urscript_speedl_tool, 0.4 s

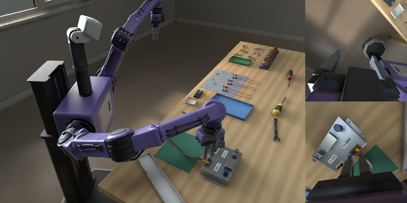R 206 724 700, 0 100 0, -94 0 -34, 20. L 15 487 1420, 0 100 0, -10 0 -99, 94. Base. Camera 796, -1 56 83, 100 2 0

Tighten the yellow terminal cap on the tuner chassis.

speedl(in_tool([0.039, 0.009, 0.004, 0.00, 0.00, 0.00]), a=5) # right
rq_move(205) # right
speedl(in_tool([0.000, 0.000, 0.000, 0.00, 0.00, 0.00]), a=5) # left
rq_move(0) # left
set_base([0.000, 0.000, 0.000])
